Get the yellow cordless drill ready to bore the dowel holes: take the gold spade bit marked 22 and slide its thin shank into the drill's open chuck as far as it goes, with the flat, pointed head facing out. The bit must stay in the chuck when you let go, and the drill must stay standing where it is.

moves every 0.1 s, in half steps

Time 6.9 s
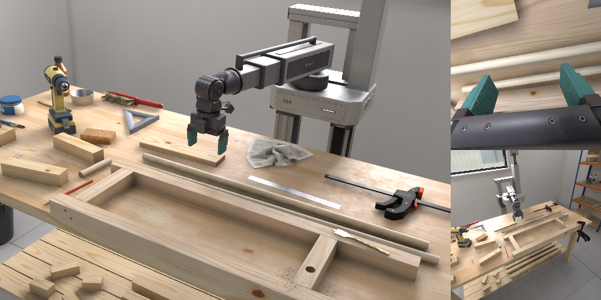C526 R494658578500600500588500453094e511609596

R500500500500500500460
R504500491498504499460
R509500474496510499460
R522500449492518497500
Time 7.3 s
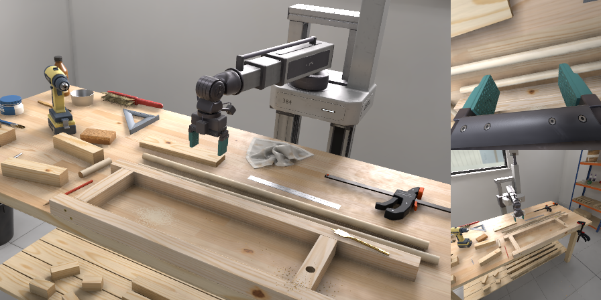C526 R495658575500600498586499449086e511609595

R534500423489528494460
R544498406486536492461
R553498394486540489500
R561496393485542486500
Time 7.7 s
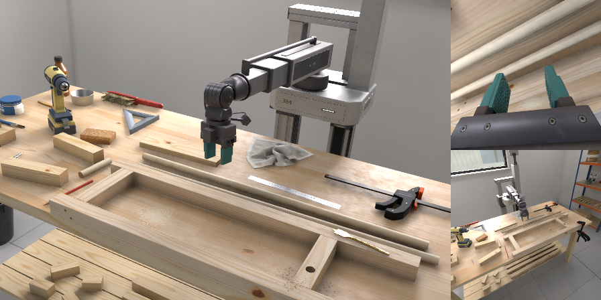C526 R504658556505599489571489430050e516609584

R566496394487542485500
R569494397488542483500
R573494397487542480500
R579492400489542479500
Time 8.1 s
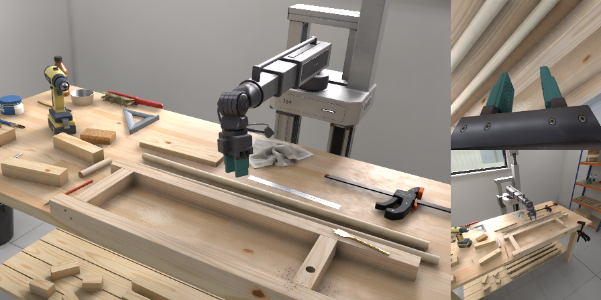C526 R518657535511597479545476414042e523609569

R583490402491542476500
R587490406494540475500
R592490406495540474500
R596488410496540472500
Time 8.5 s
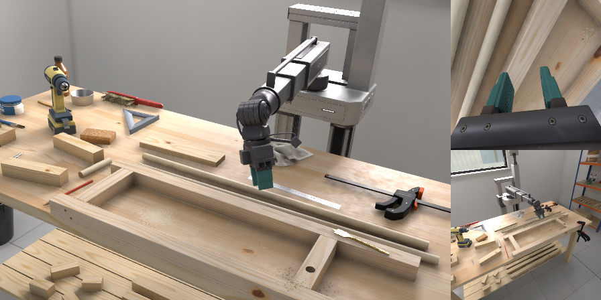C526 R535655516520594471516468407042e533609556

R601488411497542470500
R604486416501540468500
R606486420501540468500
R610484423503538467500
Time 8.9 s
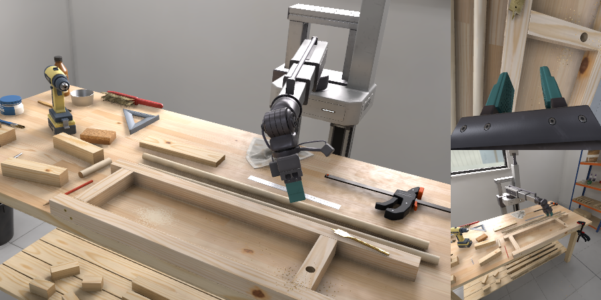C526 R556652500530589465483469407042e546609543

R613484425506538466500
R617484429508538463500
R621482434511538463500
R619482440512536464500
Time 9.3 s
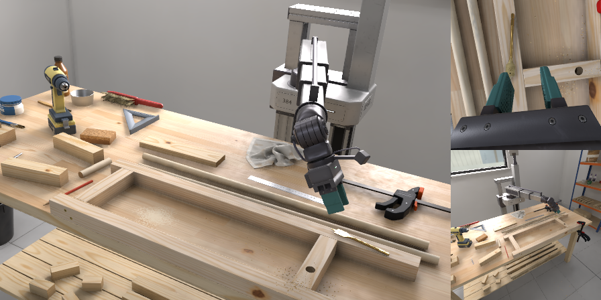C526 R576650488540583461457480412042e561609531

R617482446514532465500
R598484457513526470500
R573488470510520477500
R543492483505512486500
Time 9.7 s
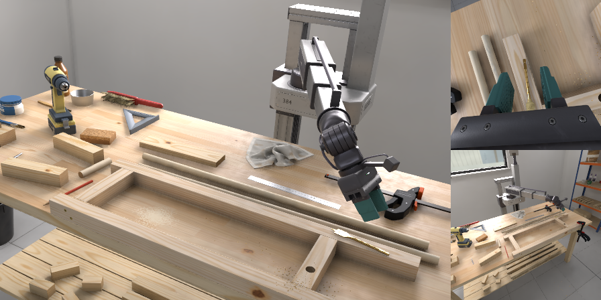C526 R596647478549577460437499422042e574609523

hold
R504498498500502497500
hold
hold
R502500504500498500476
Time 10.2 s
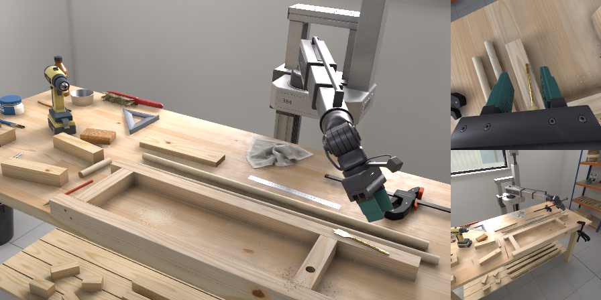C526 R598646478550577459436500423042e575609523

R505500506
R505500506500498500500
R503500502
hold
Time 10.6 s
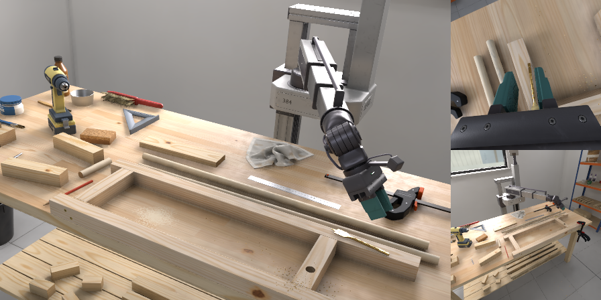C526 R598646479550577460437500422024e576609523

hold
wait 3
R500504500
R500516500e500516500
R500534500e500532500
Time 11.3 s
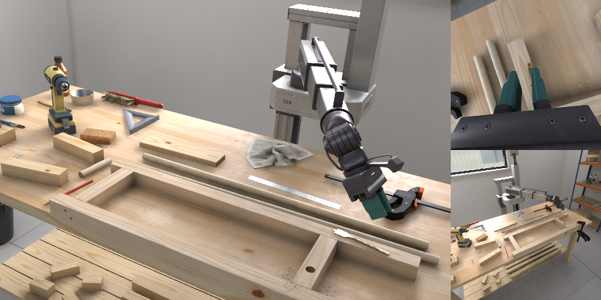C526 R598647479550577460437500422018e576610523

R500550500e501544498
R500560500e502550497
R500562500e505550496
R500558500e502548497
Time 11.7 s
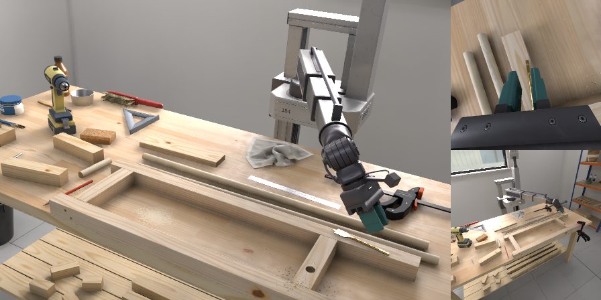C526 R598657479549578461437500422018e576620523

R500554500e500548500
R500544500e498548503
R500528500e498532503
hold
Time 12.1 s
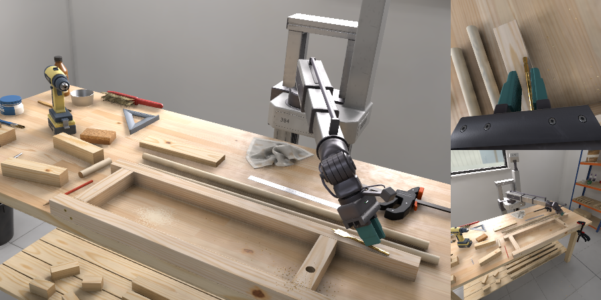C526 R598666479550577460437500422018e576629523

hold
hold
hold
R500502500
R500504500
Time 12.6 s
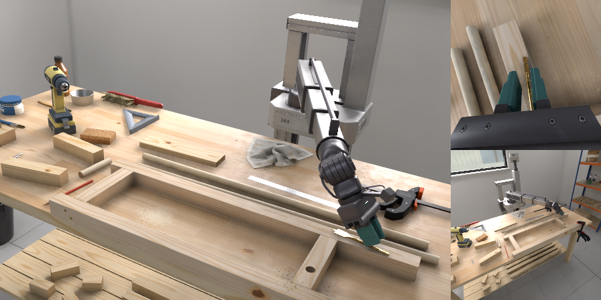C526 R598666479550577460437500422018e576629523

hold
R500506500
R500506500
R500508500
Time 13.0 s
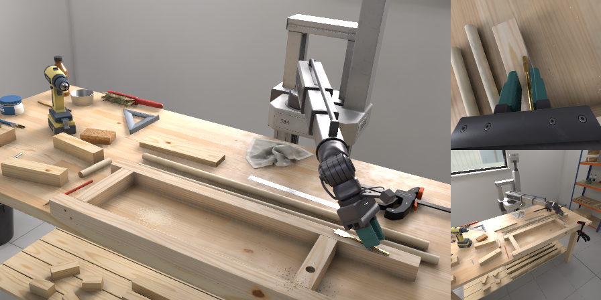C526 R598667479550577460437500422018e576630523

R500508500
R500510500
R500512500
R500500500e500498500
